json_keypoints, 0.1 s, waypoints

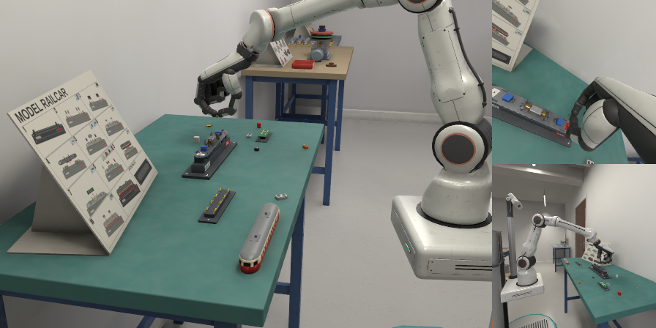R 657 -276 98, 1 -1 -100, 96 -26 1, 0, tips 24 55 154, 27 77 156, 9 63 92, -15 60 81, -31 59 74. Base. Camera 485 1193 485, 6 -94 -34, -100 -6 0
{"arm": {"points": [656.7, -273.9, 217.7, 647.7, -272.9, 97.6, 667.0, -278.2, 97.8], "thumb": [24.5, 54.6, 154.3], "index": [26.7, 77.0, 156.5], "middle": [9.5, 63.0, 91.7], "ring": [-14.5, 59.7, 81.3], "little": [-31.0, 58.8, 73.9]}, "base": [0.0, 0.0, 0.000]}

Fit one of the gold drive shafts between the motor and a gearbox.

{"arm": {"points": [666.1, -200.6, 214.9, 656.1, -197.7, 94.9, 675.2, -203.6, 94.9], "thumb": [24.9, 57.3, 153.3], "index": [27.1, 74.7, 154.9], "middle": [9.4, 62.3, 92.2], "ring": [-13.9, 58.5, 82.3], "little": [-30.4, 58.7, 73.7]}, "base": [-0.5, 0.1, 0.000]}
